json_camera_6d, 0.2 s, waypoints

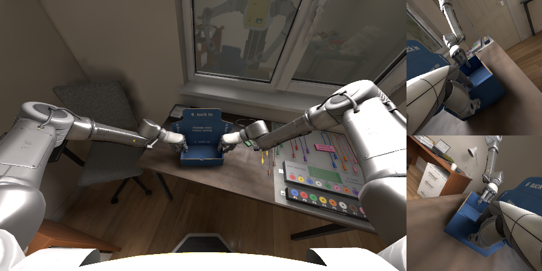R 108 92 796, -27 63 73, -96 -19 -20, 0, tips 17 43 133, 18 63 135, 7 48 68, -11 47 60. L -117 89 801, 24 63 74, -97 15 18, 0, tips 17 -42 130, 21 -61 133, 7 -49 65, -11 -46 60. Base. Head 0 49. Camera 707, 0 -66 -75
{"right": {"position": [0.108, 0.092, 0.796], "rotation": [-0.014, 0.754, -0.657, -0.961, -0.190, -0.199], "gripper": 0.000, "thumb": [0.017, 0.043, 0.133], "index": [0.018, 0.063, 0.135], "middle": [0.007, 0.048, 0.068], "ring": [-0.011, 0.047, 0.060]}, "left": {"position": [-0.117, 0.089, 0.801], "rotation": [0.001, 0.762, -0.647, -0.972, 0.154, 0.180], "gripper": 0.000, "thumb": [0.017, -0.042, 0.130], "index": [0.021, -0.061, 0.133], "middle": [0.007, -0.049, 0.065], "ring": [-0.011, -0.046, 0.060]}, "base": [0.000, 0.000, 0.000], "head": [-0.001, 0.849]}

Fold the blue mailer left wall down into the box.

{"right": {"position": [0.108, 0.094, 0.799], "rotation": [-0.009, 0.750, -0.661, -0.960, -0.193, -0.205], "gripper": 0.001, "thumb": [0.020, 0.061, 0.126], "index": [0.021, 0.045, 0.127], "middle": [0.007, 0.048, 0.068], "ring": [-0.011, 0.047, 0.060]}, "left": {"position": [-0.112, 0.105, 0.816], "rotation": [-0.004, 0.749, -0.662, -0.992, 0.080, 0.095], "gripper": 0.000, "thumb": [0.018, -0.060, 0.123], "index": [0.021, -0.043, 0.125], "middle": [0.007, -0.047, 0.069], "ring": [-0.011, -0.046, 0.061]}, "base": [0.000, 0.000, 0.000], "head": [0.001, 0.849]}
